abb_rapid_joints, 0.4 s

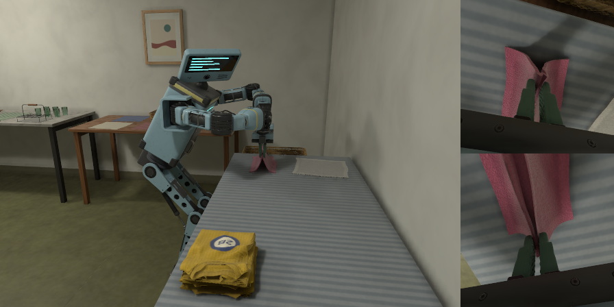R joints 120 45 -92 107 89 -88 -28, 496 -206 875, 0 0 -100, 100 1 0, 8. L joints 131 16 -106 96 -81 76 -12, 489 27 876, 1 0 -100, 100 1 1, 8. Torso joints 366. Base. Camera 603 -1878 1388, -16 94 -29, 99 16 -1
T_ROB_R: MoveAbsJ [119.6,44.7,-91.8,107.4,89.0,-88.2,-27.8], vmax, fine, tool0;
T_ROB_R: g_MoveTo 8.3;
T_ROB_L: MoveAbsJ [131.0,15.8,-105.8,96.1,-80.9,76.0,-11.7], vmax, fine, tool0;
T_ROB_L: g_MoveTo 8.1;
Set_torso [366.2];
Set_base [0.0,0.0,0.0];

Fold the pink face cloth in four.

T_ROB_R: MoveAbsJ [121.5,43.0,-90.2,102.9,91.3,-90.7,-30.6], vmax, fine, tool0;
T_ROB_R: g_MoveTo 7.7;
T_ROB_L: MoveAbsJ [132.4,15.0,-104.3,90.8,-78.2,78.6,-16.3], vmax, fine, tool0;
T_ROB_L: g_MoveTo 7.5;
Set_torso [368.0];
